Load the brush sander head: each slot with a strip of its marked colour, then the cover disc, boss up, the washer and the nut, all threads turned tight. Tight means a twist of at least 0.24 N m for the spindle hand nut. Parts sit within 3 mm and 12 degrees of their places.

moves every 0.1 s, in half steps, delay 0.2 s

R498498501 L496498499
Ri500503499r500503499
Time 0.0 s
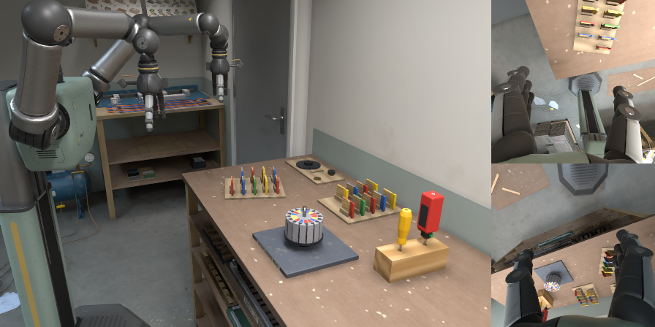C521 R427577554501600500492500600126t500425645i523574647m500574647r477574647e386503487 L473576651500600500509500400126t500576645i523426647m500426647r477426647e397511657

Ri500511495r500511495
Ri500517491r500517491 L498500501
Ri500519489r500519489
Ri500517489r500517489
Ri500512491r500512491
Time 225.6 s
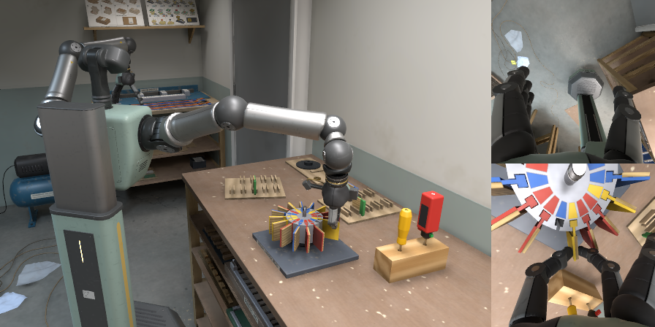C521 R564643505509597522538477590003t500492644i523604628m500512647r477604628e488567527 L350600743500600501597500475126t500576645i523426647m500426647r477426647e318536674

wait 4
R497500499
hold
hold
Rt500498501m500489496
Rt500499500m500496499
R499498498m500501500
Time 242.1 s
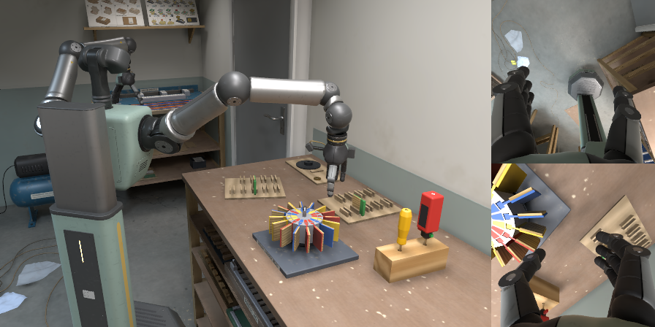C521 R572629555502599512522488597074t500449645i523539647m500540647r477539647e492550546 L350600744500600501597500475126t500576645i523426647m500426647r477426647e318536674

R527504626495456497500t500501500i500499500m500499500r500499500
R525504625494456496500t500505500i500495500m500495500r500495500
R525502625494456496500t500501500i500499500m500499500r500499500
R525502626495458497500t500505500
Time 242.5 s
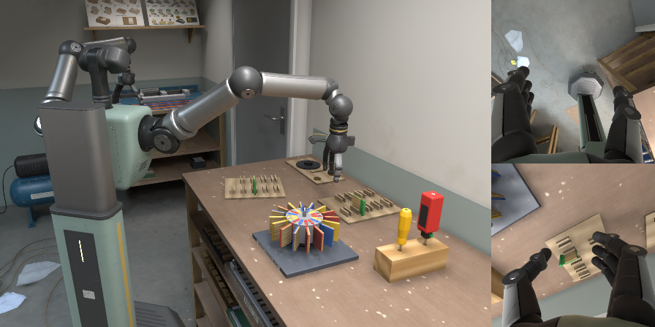C521 R577631579499600507492493599065t500455645i523538647m500538647r477538647e500549565 L350601744500600501597500475126t500576645i523426647m500426647r477426647e318536674

R527504624495462497500t500505500
R527506626496464495500t500507500i500497500m500497500r500497500
R524510623498468494500t500501500i500501500m500501500r500501500
R523522619499472496500t500502500i500499500m500499500r500499500
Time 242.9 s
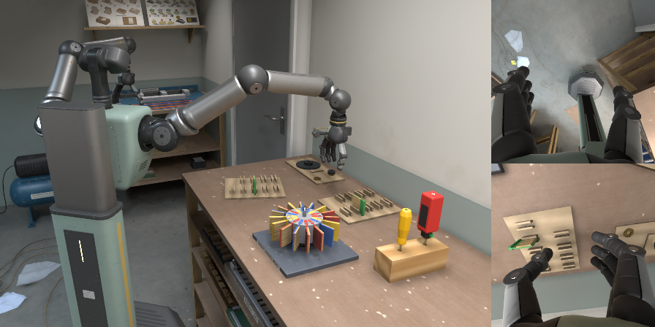C521 R584632609500600502460498592059t500460645i523536647m500537647r477536647e504553589 L350601744500600501597500475126t500576645i523426647m500426647r477426647e318536674

R520538605499478496500t500500499i500502500m500501500r500501500
R515554577499486498500t500500499i500501500r500501500
R509562546t500500499
R503552516t500500501
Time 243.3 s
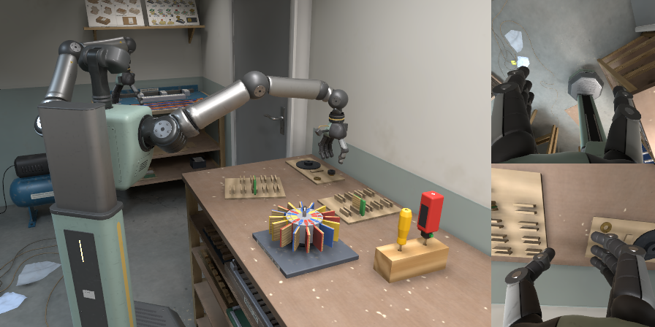C521 R588639630501600500446501584057t500462645i523536647m500536647r477536647e507563607 L350600744500600501597500475126t500576645i523426647m500426647r477426647e318535674

R501536502t500500501
R497514499
hold
R497496499
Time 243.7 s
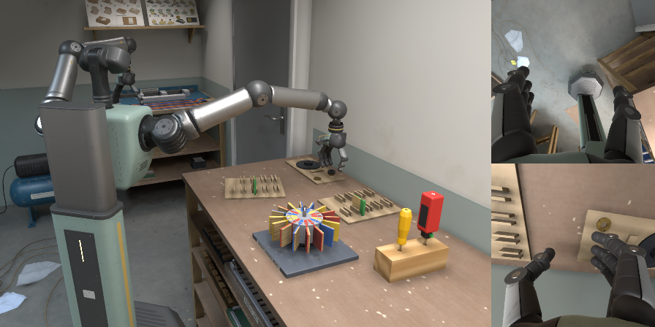C521 R590650634501600501445500584058t500461645i523537647m500536647r477537647e508568608 L350600743500600501597500475126t500576645i523426647m500426647r477426647e317535674

hold
hold
hold
R496496495
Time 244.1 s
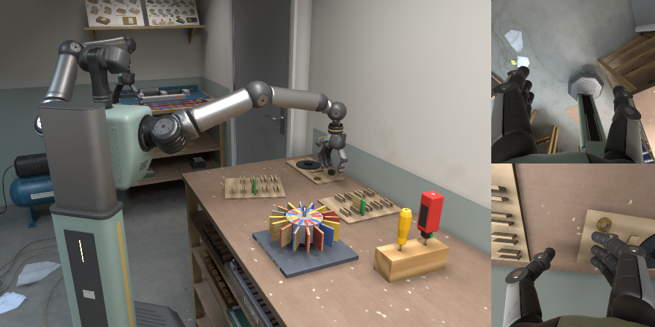C521 R590650634502600501445500584057t500461645i523537647m500536647r477537647e508568608 L350600744500600501597500475126t500576645i523426647m500426647r477426647e318535674

hold
hold
hold
B503502503
B513508510
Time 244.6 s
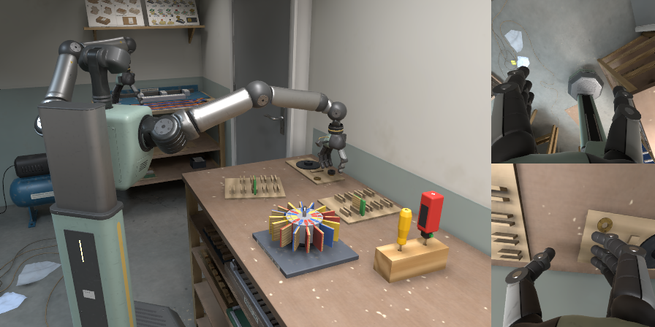C521 R590650634502600501445500584057t500461645i523537647m500536647r477537647e508568608 L350600743500600501597500475126t500576645i523426647m500426647r477426647e318535674

B526516520
B536523528
B541527532
B542527532
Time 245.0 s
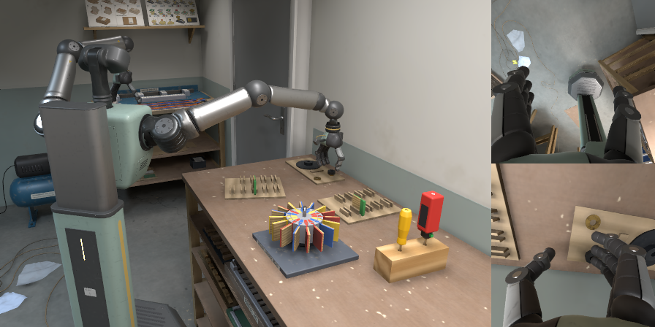C521 R584650656501600501441500581057t500461645i523537647m500536647r477537647e503568626 L338600752500600501598501481126t500576645i523426647m500426647r477426647e310536682

B535522527
B524516519
B510507509
R502498487
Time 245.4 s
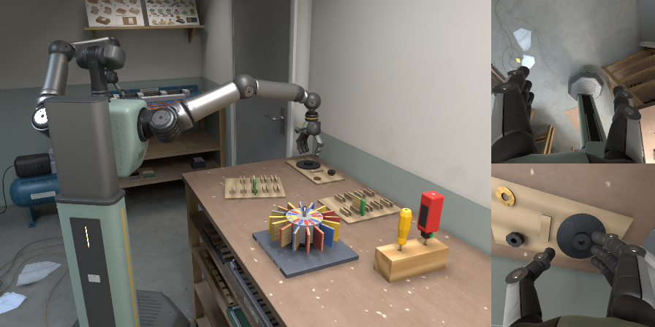C521 R571649690502600500435501576057t500461645i523537647m500536647r477537647e493568654 L318601768500600500599500488126t500576645i523426647m500426647r477426647e295535694

hold
hold
hold
hold
